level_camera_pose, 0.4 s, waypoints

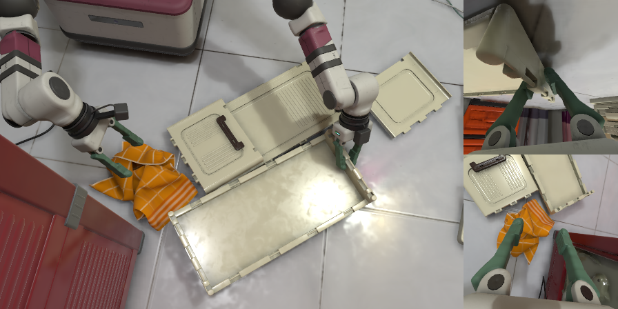R -218 791 273, 48 84 -24, -20 -15 -97, 60. L 292 972 321, 4 85 -53, 89 21 40, 15. Camera 1003, 0 94 33, 100 0 0
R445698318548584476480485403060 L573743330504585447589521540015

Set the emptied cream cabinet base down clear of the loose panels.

L574743329504583445587524543000
